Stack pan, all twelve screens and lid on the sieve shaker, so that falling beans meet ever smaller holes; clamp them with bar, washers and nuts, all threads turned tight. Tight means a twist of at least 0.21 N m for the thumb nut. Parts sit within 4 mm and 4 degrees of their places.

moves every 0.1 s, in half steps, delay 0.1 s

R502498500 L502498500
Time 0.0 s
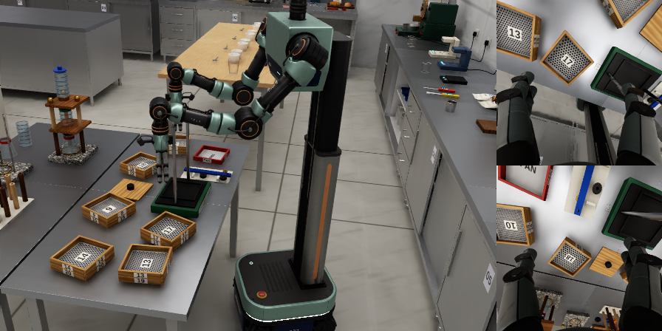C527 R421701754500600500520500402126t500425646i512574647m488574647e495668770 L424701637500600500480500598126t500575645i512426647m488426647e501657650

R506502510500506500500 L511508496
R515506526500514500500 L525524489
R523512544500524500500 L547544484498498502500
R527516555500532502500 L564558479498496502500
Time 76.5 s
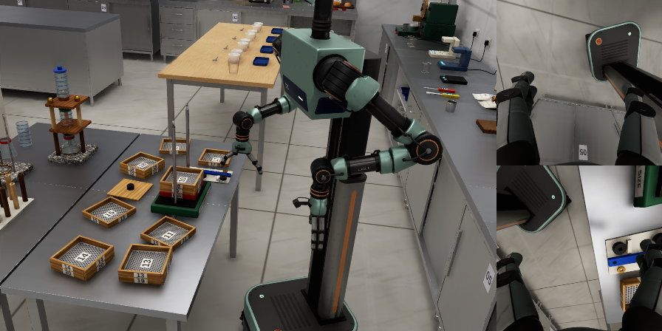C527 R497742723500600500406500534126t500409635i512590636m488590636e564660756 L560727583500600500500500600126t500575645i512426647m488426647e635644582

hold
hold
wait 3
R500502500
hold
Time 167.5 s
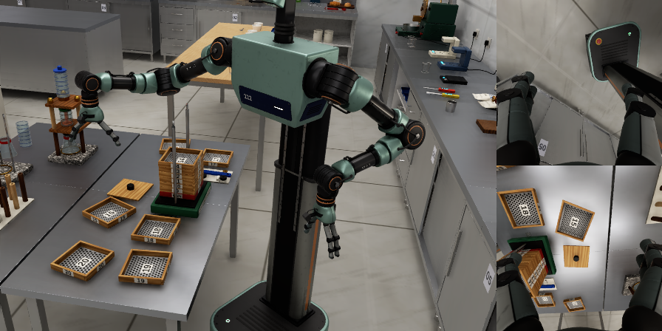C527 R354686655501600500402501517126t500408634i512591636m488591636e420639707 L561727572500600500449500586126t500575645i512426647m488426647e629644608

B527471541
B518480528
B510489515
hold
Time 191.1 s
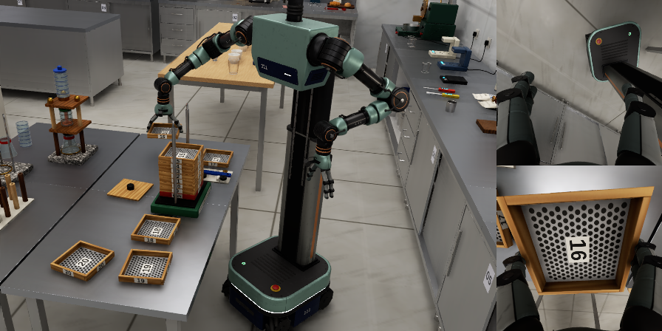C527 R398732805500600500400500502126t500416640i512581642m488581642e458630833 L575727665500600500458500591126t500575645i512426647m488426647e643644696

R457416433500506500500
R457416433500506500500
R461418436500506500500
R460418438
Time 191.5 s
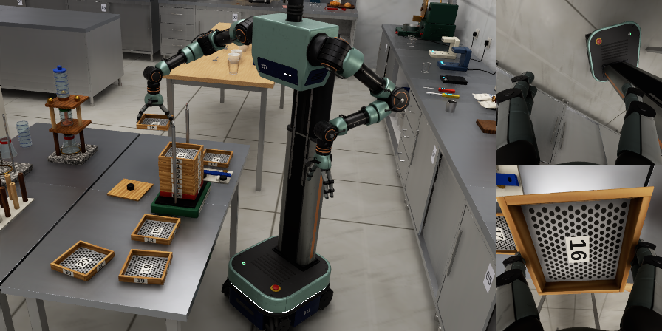C527 R389715791500600500400500505126t500416640i512581642m488581642e452628829 L575727665500600500458500591126t500575645i512426647m488426647e643644696

R460420438500504500500
R464426441500504500500
R471440453500504500500
R481458467
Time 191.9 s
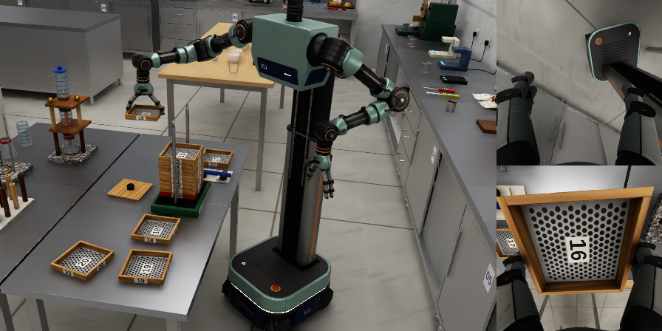C527 R380699778500600500400500509126t500416640i512581642m488581642e447635820 L575727665500600500458500591126t500575645i512426647m488426647e643644696

R492476482500502502500
hold
hold
hold
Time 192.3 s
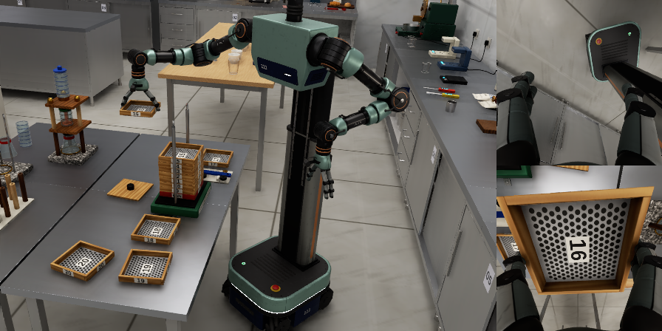C527 R377693774500600500401500510126t500416640i512581642m488581642e445638815 L575727665500600500458500591126t500575645i512426647m488426647e643644696

hold
hold
B501503500
B503510500
R502496498 B507522500
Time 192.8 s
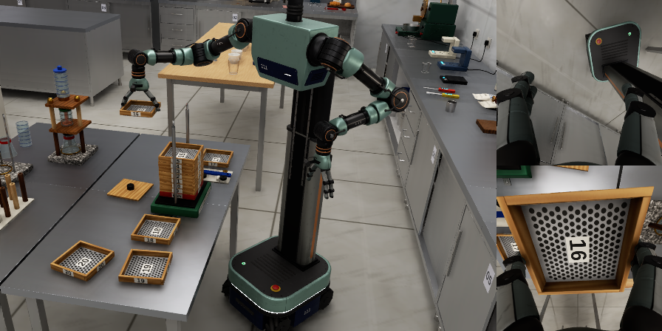C527 R377693774500600500401500510126t500416640i512581642m488581642e445638815 L575727665500600500458500591126t500575645i512426647m488426647e643644696

B511534500
B514544500
B516552500
B518557500
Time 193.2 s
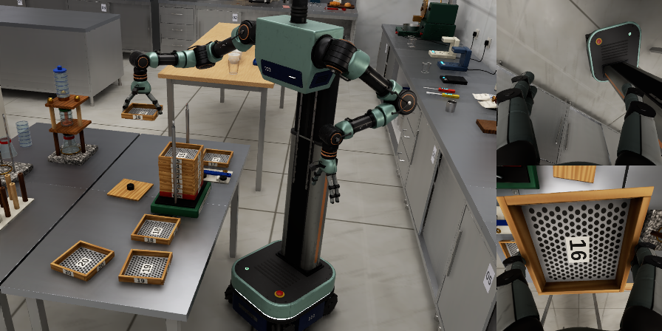C527 R382693762500600500401500510126t500416640i512581642m488581642e451638803 L580727653500600499458501591126t500575645i512426647m488426647e649643682

B520563500
B520563501
B520563501
B519560500
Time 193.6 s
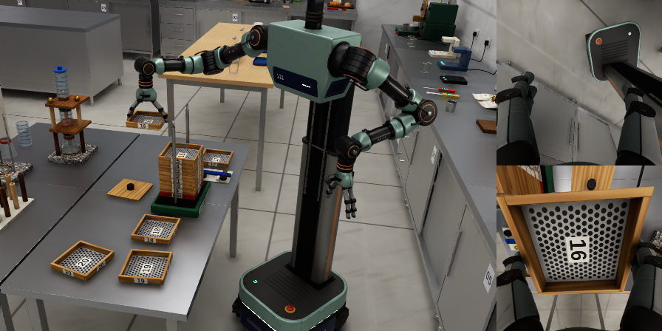C527 R393693736500600500401500510126t500416640i512581642m488581642e461638778 L591727627500600500458500591126t500575645i512426647m488426647e659643658

B517556500
B515547500
B513540500
B510530500
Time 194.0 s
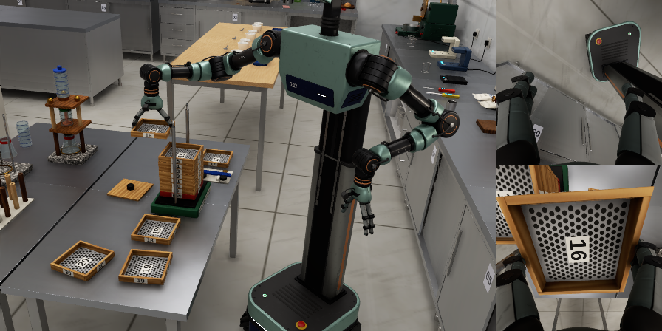C527 R403693713500600500401500510126t500416640i512581642m488581642e471638755 L601727604500600500458500591126t500575645i512426647m488426647e669644636

B505519500
hold
hold
hold
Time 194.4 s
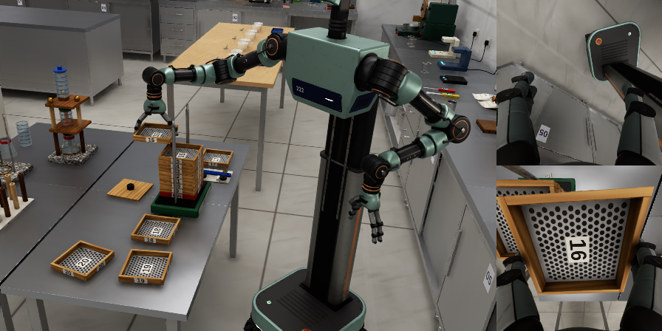C527 R407693704500600501401500510126t500416640i512581642m488581642e475638746 L605727595500600500458500591126t500575645i512426647m488426647e673643627

hold
hold
hold
hold
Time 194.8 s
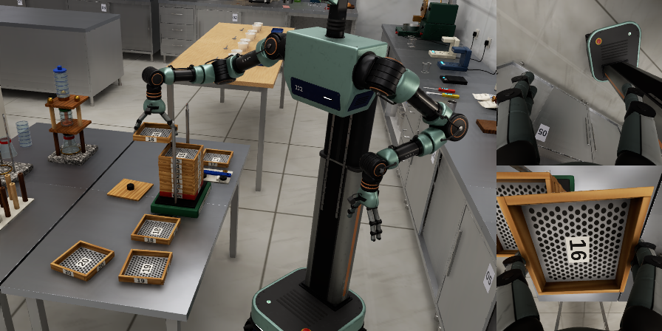C527 R406694706500600500401500510126t500416640i512581642m488581642e475638747 L604727597500600500458500591126t500575645i512426647m488426647e673644628

hold
hold
R502498498
R510500484500504500500
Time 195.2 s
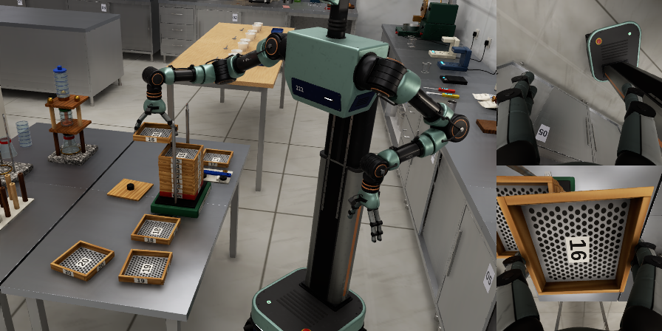C527 R407693705500600500401500510126t500416640i512581642m488581642e475638747 L604727596500600500458500591126t500575645i512426647m488426647e673644628

R519502467500506500500
R537506461500508500500
R556510461500508500500
R568512472
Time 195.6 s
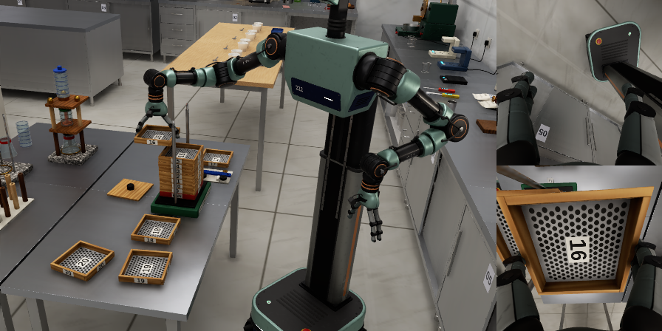C527 R410694700500600500401500514126t500416640i512581642m488581642e476641745 L604727596500600500458500591126t500575645i512426647m488426647e673644628

R574512481
R572510489
R572510489
R559508491t500529510i500474508m500474508
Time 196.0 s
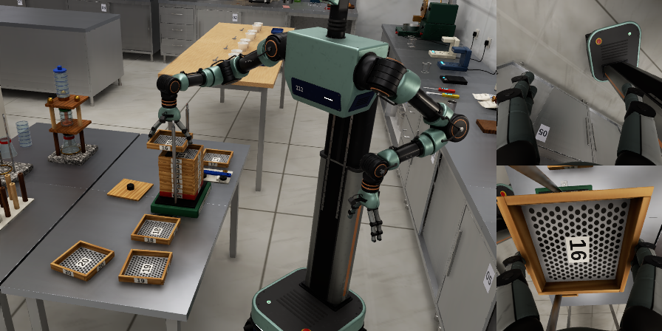C527 R425698695499600500401499516126t500416640i512581642m488581642e480639752 L604727596500600500458500591126t500575645i512426647m488426647e673644628

R542506493
R524502495
hold
hold
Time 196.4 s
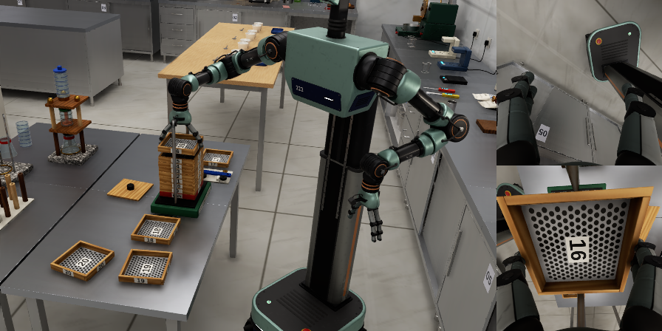C527 R434700694500600500401500516126t500415640i512580643m488580643e482635757 L604727596500600500458500591126t500575645i512426647m488426647e673644628

hold
hold
hold
R502504500
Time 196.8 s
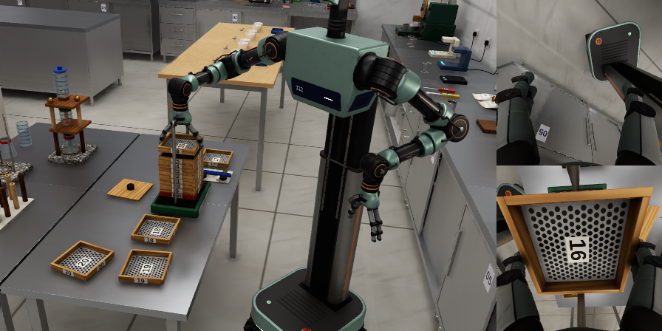C527 R434700694500600500401500516126t500415639i512580643m488580643e482635757 L604727596500600500458500591126t500575645i512426647m488426647e673644628

R500510498
R500514498
R500512498
R502508500
